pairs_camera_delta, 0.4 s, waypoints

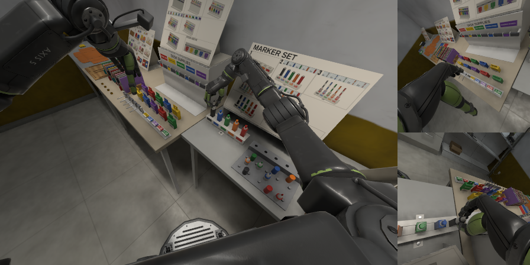R 76 -141 664, 2 66 75, -98 14 -10, 13, tips 15 32 125, 23 60 125, 6 60 125, -10 43 56, -22 42 51. L -211 -171 443, 0 66 75, 22 74 -64, 96, tips 15 12 123, 21 -106 124, 4 -106 125, -13 -107 122, -28 -104 102. Base. Camera 523, 0 -66 -76

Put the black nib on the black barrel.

R: position x=-1 y=+1 z=+1 rotation rx=-0.1 ry=+9.9 rz=+11.3 grip=-13 thumb thumb_x=+1 thumb_y=+11 thumb_z=-4 index index_x=-1 index_y=-5 index_z=-2 middle middle_x=+0 middle_y=-6 middle_z=-3 ring ring_x=+0 ring_y=+0 ring_z=+0 little little_x=+0 little_y=+0 little_z=+0 | L: position x=+0 y=+0 z=+0 rotation rx=+0.0 ry=+0.0 rz=+0.0 | base forward=+0 left=+0 turn_left=+0.0
